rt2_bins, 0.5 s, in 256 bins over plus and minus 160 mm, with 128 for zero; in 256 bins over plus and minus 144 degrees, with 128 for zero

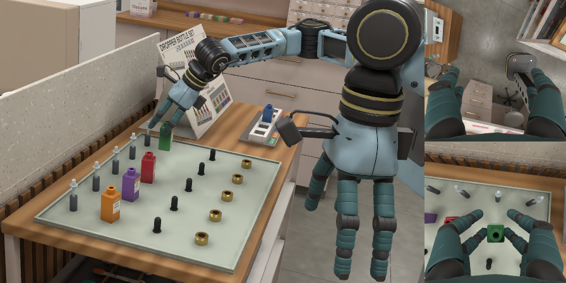R 563 -372 977, 49 -10 -87, -20 -98 0, 38, tips 19 -27 131, 19 27 131, -19 21 132, -19 -20 131. L 358 404 1162, 0 0 -100, 0 -100 0, 112, tips 19 66 131, 19 -66 131, -19 -66 131, -19 66 131. Base. Camera 564 903 1459, -10 -92 -38, -99 6 10

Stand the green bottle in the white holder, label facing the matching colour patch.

0 60 74 138 128 128 126 168 128 128 128 128 128 128 128 128 128 128 128 128 128 128 128 128 128 128 0 128 128 128 128 128 128 128 128 128 128 128 128 128 128 128
